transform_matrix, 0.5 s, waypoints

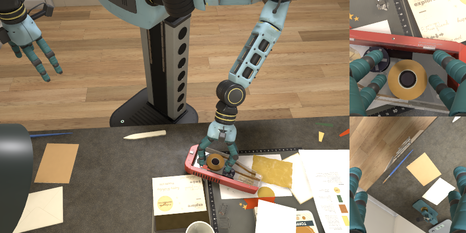R 465 92 312, 0 0 -100, 0 100 0, 112, tips 19 -66 131, 19 66 131, -19 66 131, -19 -66 131. L 260 560 40, 54 27 -80, 46 -89 0, 62, tips 19 39 131, 19 -39 131, -19 -38 131, -19 38 131. Camera 643 733 829, -44 -39 -81, -66 75 0
right matrix: -1.000 -0.001 -0.003 0.465 -0.001 1.000 -0.002 0.092 0.003 -0.002 -1.000 0.312; gripper: 0.112; thumb: 0.019 -0.066 0.131; index: 0.019 0.066 0.131; middle: -0.019 0.066 0.131; ring: -0.019 -0.066 0.131
left matrix: 0.709 0.457 0.536 0.260 0.366 -0.889 0.274 0.560 0.602 0.002 -0.798 0.040; gripper: 0.062; thumb: 0.019 0.039 0.131; index: 0.019 -0.039 0.131; middle: -0.019 -0.038 0.131; ring: -0.019 0.038 0.131

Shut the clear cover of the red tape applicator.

right matrix: -1.000 -0.001 -0.002 0.465 -0.001 1.000 -0.001 0.092 0.002 -0.001 -1.000 0.312
left matrix: 0.723 0.425 0.545 0.265 0.341 -0.905 0.254 0.559 0.601 0.002 -0.799 0.082; middle: -0.019 -0.039 0.131; ring: -0.019 0.039 0.131
